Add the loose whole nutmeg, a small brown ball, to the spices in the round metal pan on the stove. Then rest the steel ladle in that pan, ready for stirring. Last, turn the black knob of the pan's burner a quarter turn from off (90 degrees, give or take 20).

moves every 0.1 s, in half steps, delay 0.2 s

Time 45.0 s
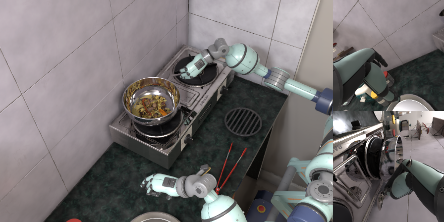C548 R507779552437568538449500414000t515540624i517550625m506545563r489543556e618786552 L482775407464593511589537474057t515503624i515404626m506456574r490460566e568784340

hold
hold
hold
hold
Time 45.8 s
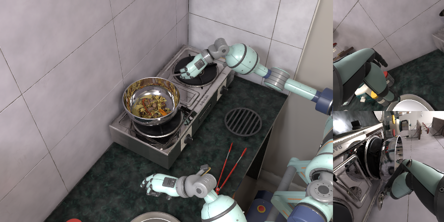C548 R507779552437568538449500414000t515540624i517550625m506545563r489543556e618786552 L482775407464593511589537474057t515503624i515404626m506456574r490460566e568784340

hold
hold
R506492497 L502494498
R506482497e491474489 L502482498e481488518
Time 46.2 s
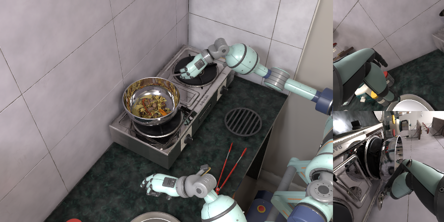C548 R507779552437568538449500414000t515540624i517550625m506545563r489543556e618786552 L482775407464593511589537474057t515503624i515404626m506456574r490460566e568784340

R505466497e491460489 L504466499e481472518
R506452497e490448486 L504454499e481460518
R506446497e490442484 L504448499e479458519
R505448497e488442484 L503446496e479458521
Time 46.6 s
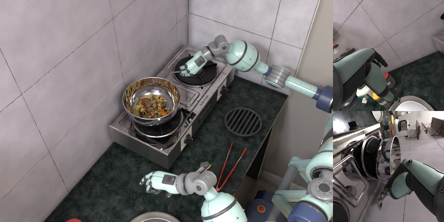C548 R507774552437568538449500414000t515540624i517550625m506545563r489543556e618782553 L482769407464593511589537474057t515503624i515404626m506456574r490460566e568781341

R505452497t501508497i501492497e490444484 L502452498e479458519
R505460497t501506498i501494498e490452486 L502462498e484464516
R506460499t501505499i501495499m500500501r500500501e490454486 L502462498e484464516
R506456497e490450484 L502456498e481462518
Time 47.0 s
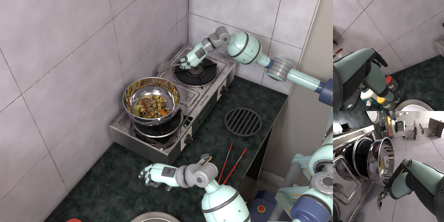C548 R507763552437568538449500414000t515540624i517551625m506545563r489543556e618771552 L482758407464593511589537473057t515503624i515404626m506456574r490460566e567770341

R506462497i501494498m500500502e490454484 L504462499e479466517
R506470499t501507498i501493498r501499501e490462484 L504470499e479474517
R504470499e490462484 L502470498e481474518
R505470497e490462484 L502472498e482472516
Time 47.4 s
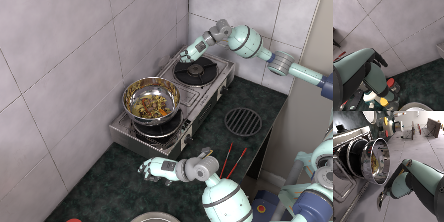C548 R508755552437568538449500414000t515540624i517551625m506545564r489543557e618763553 L482750407464593511589537474057t515503624i515404626m506456574r490460566e567762341

R506478497e491468489 L503478496e486472512
R506488497
Rt501508497i501492497
R505502497m500500499r500501500
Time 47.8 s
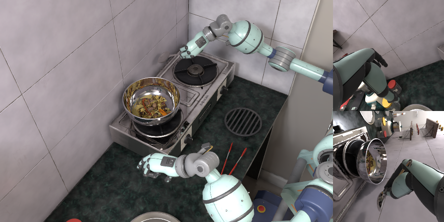C548 R507750552437568538449500414000t515540624i517551625m506545565r490542557e618757553 L482745407464593511589537474057t515503624i515404626m506456574r490460566e568755340

hold
Rt501509497r500501499
Rm500500499
hold
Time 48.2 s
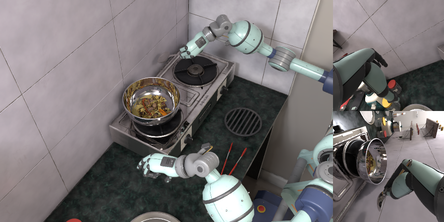C548 R507750552437568538449500414000t515540624i517550625m506545564r490543557e618757553 L482746407464593511589537473057t515503624i515404626m506456574r490460566e568755340

Ri502491497
Rt501510497
hold
Rt501511497
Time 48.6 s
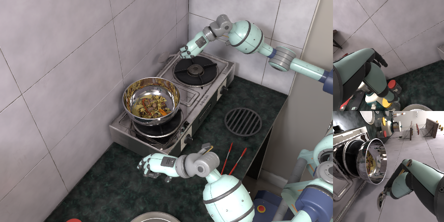C548 R507750552437568538449500414000t515540624i517551625m506545563r490543556e618757553 L482745407464593511589537474057t515503624i515404626m506456574r490460566e568755340

Ri501490496m500500499
Rt501512496
Ri501489496
Ri501488495
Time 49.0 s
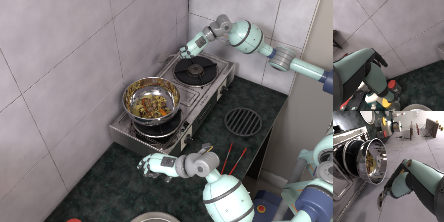C548 R507750552437568538449500414000t515540624i518550625m506545563r490543556e618757553 L482745407464593511589537474057t515503624i515404626m506456574r490460566e568755340

hold
Ri502487495
Rt502512496
hold
